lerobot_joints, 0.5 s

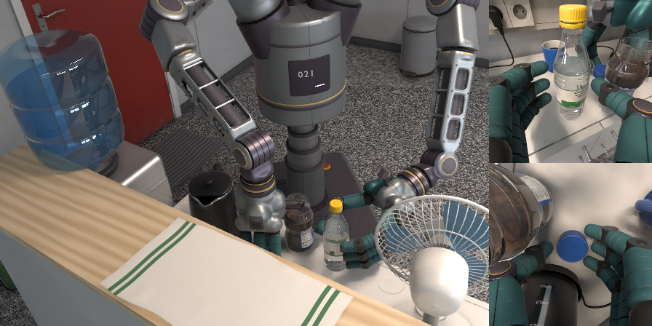R joints 33 75 42 71 105 -62 -132, 806 -290 830, -1 0 -100, 95 -32 -1, 77, tips 0 -50 232, 37 38 234, 0 55 235, -37 41 234. L joints 16 84 7 68 76 51 -64, 863 -108 891, 34 -90 -25, -93 -36 0, 83, tips 0 57 231, 37 -54 234, 0 -55 235, -37 -55 235. Torso joints 234. Camera 1778 -384 1870, -80 6 -60, 15 98 -11
{"right_j1.pos": 33.4, "right_j2.pos": 75.1, "right_j3.pos": 41.6, "right_j4.pos": 70.5, "right_j5.pos": 105.4, "right_j6.pos": -61.5, "right_j7.pos": -131.7, "right_grip.pos": 38, "right_thumb_x.pos": 0.0, "right_thumb_y.pos": -50.2, "right_thumb_z.pos": 231.6, "right_index_x.pos": 36.8, "right_index_y.pos": 38.3, "right_index_z.pos": 233.8, "right_middle_x.pos": 0.0, "right_middle_y.pos": 54.8, "right_middle_z.pos": 234.7, "right_ring_x.pos": -36.8, "right_ring_y.pos": 40.5, "right_ring_z.pos": 234.0, "left_j1.pos": 16.0, "left_j2.pos": 84.5, "left_j3.pos": 7.4, "left_j4.pos": 68.2, "left_j5.pos": 76.5, "left_j6.pos": 50.6, "left_j7.pos": -64.1, "left_grip.pos": 41, "left_thumb_x.pos": 0.0, "left_thumb_y.pos": 56.6, "left_thumb_z.pos": 231.5, "left_index_x.pos": 36.8, "left_index_y.pos": -54.2, "left_index_z.pos": 234.3, "left_middle_x.pos": 0.0, "left_middle_y.pos": -54.7, "left_middle_z.pos": 234.8, "left_ring_x.pos": -36.8, "left_ring_y.pos": -54.7, "left_ring_z.pos": 234.9, "t1.pos": 234.2}

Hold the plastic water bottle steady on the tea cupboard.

{"right_j1.pos": 33.4, "right_j2.pos": 73.3, "right_j3.pos": 42.3, "right_j4.pos": 71.8, "right_j5.pos": 106.2, "right_j6.pos": -62.6, "right_j7.pos": -131.5, "right_grip.pos": 40, "right_thumb_x.pos": 0.0, "right_thumb_y.pos": -54.6, "right_thumb_z.pos": 231.6, "right_index_x.pos": 36.9, "right_index_y.pos": 52.4, "right_index_z.pos": 234.3, "right_middle_x.pos": 0.0, "right_middle_y.pos": 53.7, "right_middle_z.pos": 234.6, "right_ring_x.pos": -36.9, "right_ring_y.pos": 52.1, "right_ring_z.pos": 234.0, "left_j1.pos": 15.9, "left_j2.pos": 84.3, "left_j3.pos": 7.4, "left_j4.pos": 68.7, "left_j5.pos": 77.3, "left_j6.pos": 50.2, "left_j7.pos": -64.9, "left_grip.pos": 42, "left_thumb_x.pos": 0.0, "left_thumb_y.pos": 57.5, "left_thumb_z.pos": 231.4, "left_index_x.pos": 36.9, "left_index_y.pos": -55.1, "left_index_z.pos": 234.2, "left_middle_x.pos": 0.0, "left_middle_y.pos": -55.1, "left_middle_z.pos": 234.3, "left_ring_x.pos": -36.9, "left_ring_y.pos": -55.1, "left_ring_z.pos": 234.3, "t1.pos": 234.3}
